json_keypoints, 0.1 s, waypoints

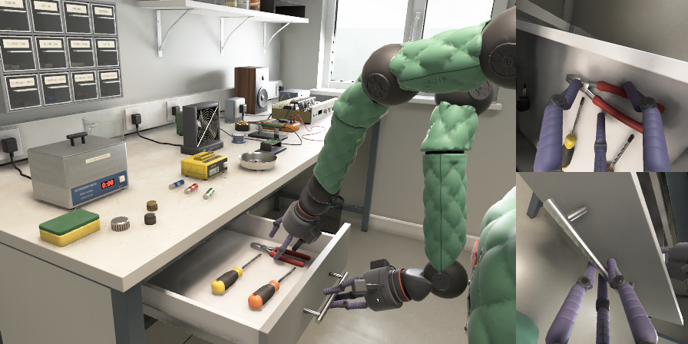R 435 50 23, 87 0 -50, 50 0 87, 19. L 629 -96 29, 49 -16 -85, -68 -69 -26, 71. Camera 229 801 559, 45 -84 -31, -88 -48 2
{"right": {"points": [331.3, 50.7, 83.3, 425.3, 50.2, 6.2, 445.0, 50.0, 40.1]}, "left": {"points": [569.8, -77.3, 131.4, 598.2, -127.7, 16.8, 660.2, -65.0, 41.0]}}

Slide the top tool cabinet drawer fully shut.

{"right": {"points": [332.3, 52.7, 84.1, 430.9, 52.0, 15.1, 441.0, 52.0, 32.3]}, "left": {"points": [564.0, -64.0, 177.9, 590.1, -116.7, 62.5, 656.1, -49.8, 87.9]}}
